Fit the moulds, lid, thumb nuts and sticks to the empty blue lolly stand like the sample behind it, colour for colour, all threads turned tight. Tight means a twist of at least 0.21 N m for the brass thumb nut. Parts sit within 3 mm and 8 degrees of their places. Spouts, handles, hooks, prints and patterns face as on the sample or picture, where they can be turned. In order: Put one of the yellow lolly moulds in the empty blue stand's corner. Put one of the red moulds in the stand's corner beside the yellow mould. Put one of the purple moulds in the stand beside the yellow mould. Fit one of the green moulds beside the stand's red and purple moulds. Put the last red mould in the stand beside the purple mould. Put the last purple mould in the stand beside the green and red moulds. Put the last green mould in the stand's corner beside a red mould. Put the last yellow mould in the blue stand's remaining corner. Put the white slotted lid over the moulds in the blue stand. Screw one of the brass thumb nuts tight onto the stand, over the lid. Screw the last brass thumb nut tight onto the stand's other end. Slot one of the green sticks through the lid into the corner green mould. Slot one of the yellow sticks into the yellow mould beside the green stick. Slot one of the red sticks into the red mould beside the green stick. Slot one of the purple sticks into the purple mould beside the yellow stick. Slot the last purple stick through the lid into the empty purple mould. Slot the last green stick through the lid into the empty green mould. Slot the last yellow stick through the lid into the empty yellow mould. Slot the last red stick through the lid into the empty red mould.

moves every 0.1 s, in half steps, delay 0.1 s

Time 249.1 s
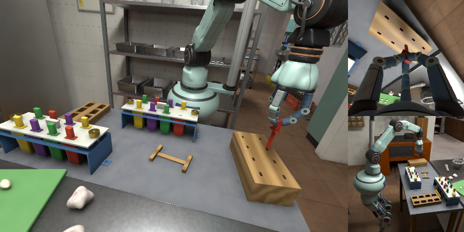C527 R571547346500600500509500400008t500489645i512506646m490505646e548462425

R422486554500452500500i483494490m517494490
R424488553500454500500
R424488553502454502500
R424488555502454502500
R424488555500452502500
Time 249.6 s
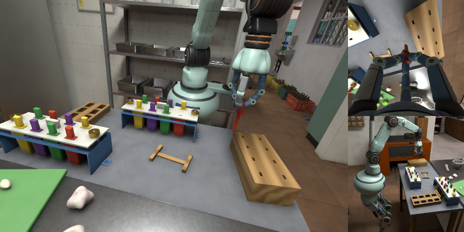C527 R548543362501600500554499416008t500489645i512506646m490505646e535448442

R424486553500454500500
R422486554500452502500
R422488554500452502500
R422488556502452502500
R422488556502454502500
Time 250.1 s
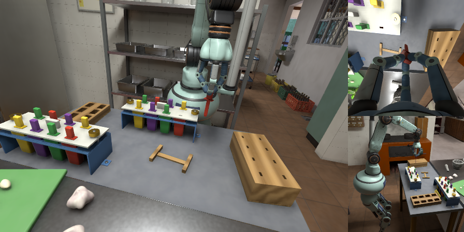C527 R527540377501600500585499447008t500489645i512506646m490505646e529441457

R424490553500454502500
R434498547500458500500i482494490m518495490
R447510538500466500500
R470524521500480502500
R487530507
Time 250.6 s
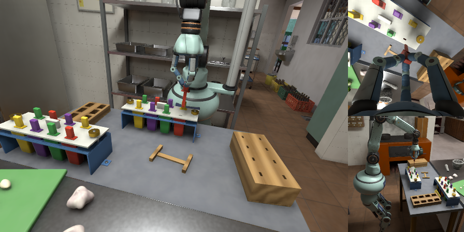C527 R512540388502600499597498476008t500489645i512506646m490505646e528438465

R496520501
hold
hold
R502500500
Rt500508496i482495491
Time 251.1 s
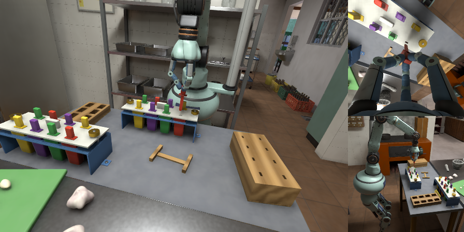C527 R512543389501600500597499478008t500489645i512506646m490505646e527439463

hold
R500504500
R500512502
R502518502
R504520501
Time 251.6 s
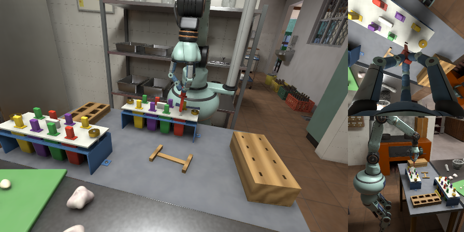C527 R512545389501600500597499478008t500489645i512507646m490506646e527439463

R504520499
R502520498
R501518496
hold
Rt500506497i482495490m518495490
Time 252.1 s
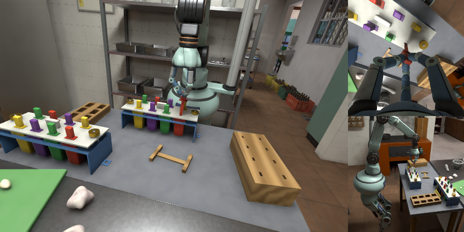C527 R513549388501600500597499478007t500490644i512507646m490506646e527440461

hold
hold
R497494503500500498500
R495474503497500497500
R495466505497500495500
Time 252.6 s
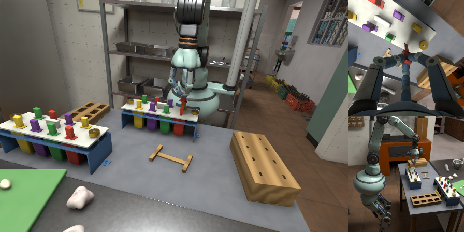C527 R512548388502600499597498478008t500490645i512507646m490506646e527440460

R495470505499500494500
R496482501
hold
hold
hold
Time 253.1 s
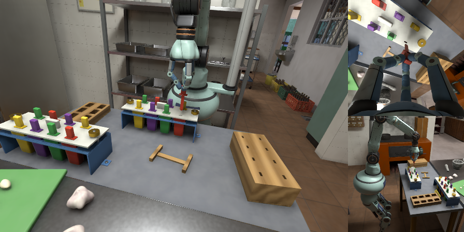C527 R511543389505600498597495478008t500490645i512507646m490506646e527439464

R500508500
R500518500
R498522500
R498520500
R500520498
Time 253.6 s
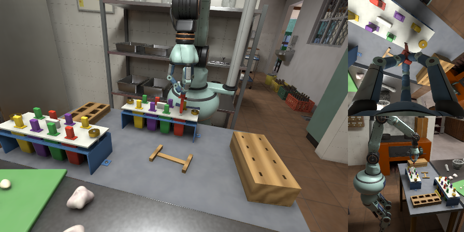C527 R511547389505600498597495478008t500490645i512507646m490506646e526439462

R501520496t500505498m519496490
R501512496
hold
Ri481495490
hold
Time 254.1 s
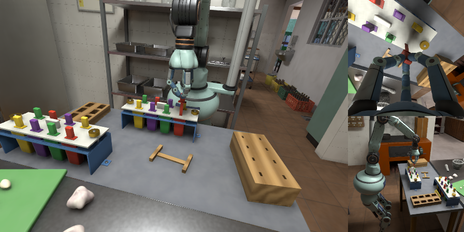C527 R511550388505600498597495478008t500490645i512507646m490506646e526440460

R500502500
R500512500
R500526502498498498500
R500544502t500504498
R501556504498498500500
R500550502
